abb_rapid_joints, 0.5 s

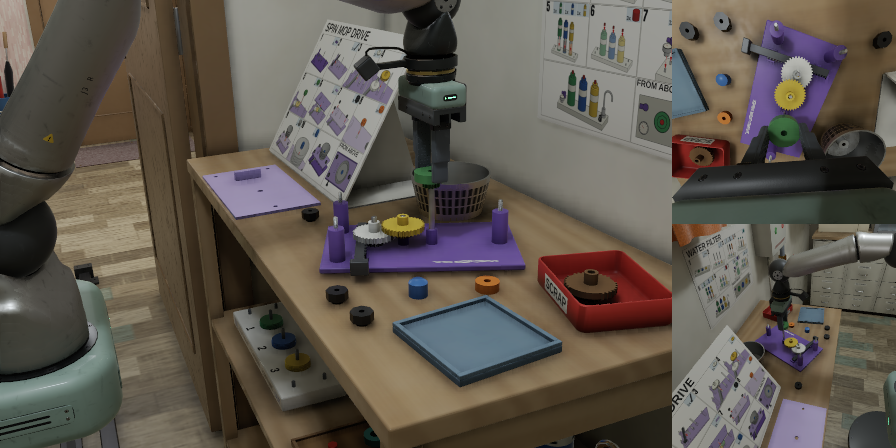R joints 33 29 36 85 -17 72 7, 583 -75 921, 0 0 -100, 4 100 0, 41. Torso joints 355. Base. Camera 128 -935 1214, 32 88 -35, 93 -36 -5
MoveAbsJ [32.5,28.9,35.5,84.9,-17.2,71.6,7.4], vmax, fine, tool0;
g_MoveTo 41.5;
Set_torso [354.7];
Set_base [0.0,0.0,0.0];

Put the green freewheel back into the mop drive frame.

MoveAbsJ [31.6,31.6,33.6,90.0,-18.8,64.0,8.7], vmax, fine, tool0;
g_MoveTo 31.6;
Set_base [0.0,0.2,0.0];
